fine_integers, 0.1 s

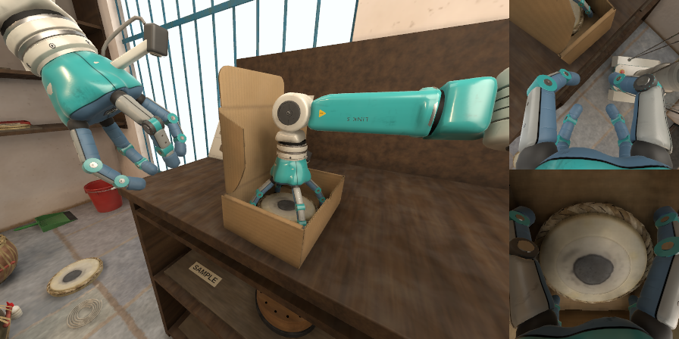R 524 -111 13, 0 0 -100, -100 -7 0, 126, tips 0 -86 114, 86 0 114, 0 86 114, -86 0 115. L 402 98 170, 5 -50 -86, -63 -69 36, 53, tips 0 33 123, 33 0 123, 0 -33 123, -33 0 123. Base. Head -5 21. Camera 171 -7 245, 93 -7 -35, -8 -100 0
52351,-11104,1264,-22923,21435,-37,12610,0,-8575,11432,8624,0,11449,0,8633,11437,-8588,0,11475,40169,9768,17021,24973,-8713,3090,5296,0,3338,12268,3299,0,12269,0,-3298,12271,-3310,0,12302,0,0,0,-800,3580

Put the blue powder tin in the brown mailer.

52327,-11194,2909,-22922,21435,-37,12610,0,-8175,11732,8124,0,11849,0,8133,11837,-8088,0,11875,40171,9766,17019,24973,-8714,3093,5314,0,3347,12266,3369,0,12264,0,-3367,12264,-3320,0,12296,0,3,-5,-800,3582
